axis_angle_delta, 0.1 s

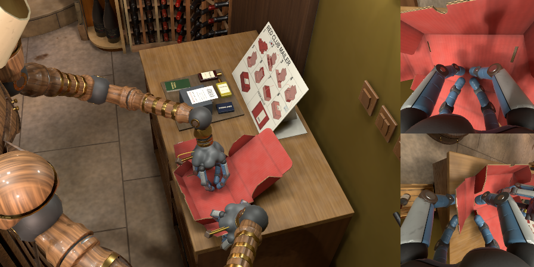R 617 -195 892, 1 47 -88, 71 61 33, 61, tips 0 -42 178, 38 0 178, 0 39 178, -40 -1 178. L 646 17 826, 3 -39 -92, -69 66 -30, 21, tips 0 20 178, 21 0 178, 0 -20 179, -21 0 178. Base. Camera 224 -901 2329, 24 59 -77, 93 -38 0

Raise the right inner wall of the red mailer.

right position: 0.0 2.5 1.9; rotation: 0.64 0.40 0.65 0.2; gripper: 6.1; index: 0.0 0.0 0.0; middle: 0.0 0.0 0.0; ring: 0.1 0.1 0.0
left position: -0.2 -0.3 -0.7; rotation: -0.99 -0.06 -0.10 0.5; gripper: 3.5; thumb: 0.0 1.2 0.6; index: 0.0 0.0 0.0; middle: 0.0 0.0 0.0; ring: 0.0 0.0 0.0
base: 0.0 0.0 0.0
